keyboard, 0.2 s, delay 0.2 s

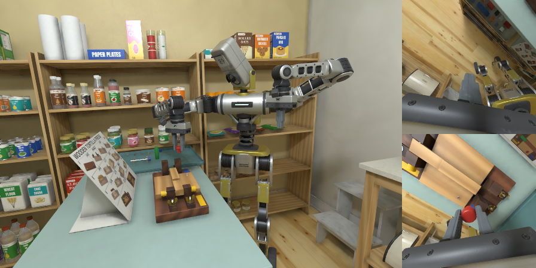R -113 254 937, -1 100 0, -88 0 48, 28. L 319 152 847, 0 100 0, -66 0 75, 0. Base. Camera 439, -1 20 98, 100 4 0

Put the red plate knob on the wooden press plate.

R> d6 f28 s4 q3 x28
